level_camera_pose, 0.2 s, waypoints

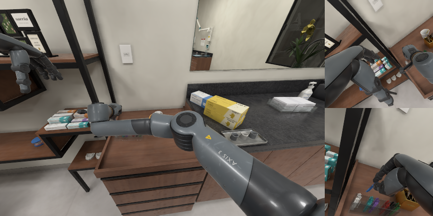R -287 382 522, -19 92 34, 18 -30 94, 0, tips 16 38 123, 24 50 124, 6 45 64, -13 42 57. L -382 110 338, 0 100 0, 11 0 -99, 96, tips 17 13 122, 29 -106 123, 6 -107 125, -18 -107 121. Camera 1361, 0 53 85, 100 0 0
R428596381481592534518470594000t500500500i500500500m500500500r500500500 L405527335500600500511500401096t500500500i500500500m500500500r500500500

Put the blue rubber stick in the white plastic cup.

R432595384480592533515470594000t502508498i499491496m500499501r500501499
